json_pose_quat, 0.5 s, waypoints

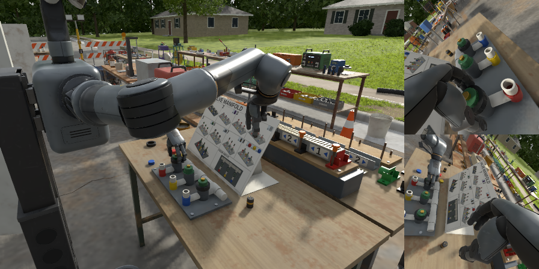R 520 -361 369, 0 0 -100, 54 84 0, 46, tips 17 16 124, 26 78 125, 6 78 125, -13 40 67. L 451 84 86, 0 1 -100, -16 99 1, 69, tips 16 -4 124, 27 -89 125, 6 -90 124, -13 -40 66. Base. Camera -14 -903 665, 49 78 -39, 85 -53 0
{"right": {"position": [0.520, -0.361, 0.369], "rotation": [0.003, -0.280, -0.960, 0.000], "gripper": 0.046, "thumb": [0.017, 0.016, 0.124], "index": [0.026, 0.078, 0.125], "middle": [0.006, 0.078, 0.125], "ring": [-0.013, 0.040, 0.067]}, "left": {"position": [0.451, 0.084, 0.086], "rotation": [0.002, 0.078, -0.997, -0.007], "gripper": 0.069, "thumb": [0.016, -0.004, 0.124], "index": [0.027, -0.089, 0.125], "middle": [0.006, -0.090, 0.124], "ring": [-0.013, -0.040, 0.066]}, "base": [0.000, 0.000, 0.000]}

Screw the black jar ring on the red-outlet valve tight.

{"right": {"index": [0.027, 0.078, 0.125], "ring": [-0.013, 0.040, 0.066]}, "left": {"position": [0.451, 0.078, 0.086], "rotation": [0.000, 0.563, -0.826, -0.001], "index": [0.028, -0.090, 0.125]}}
